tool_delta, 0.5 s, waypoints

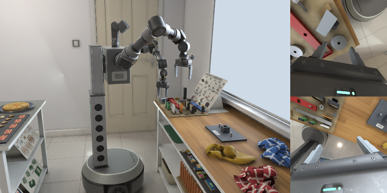R 270 309 1712, 0 100 0, 70 0 -71, 110. L 162 564 2162, 0 100 0, -82 0 58, 71. Base. Camera 629, 0 26 97, 100 0 0

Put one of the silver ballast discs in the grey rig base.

R500500500 L500501542500500499500
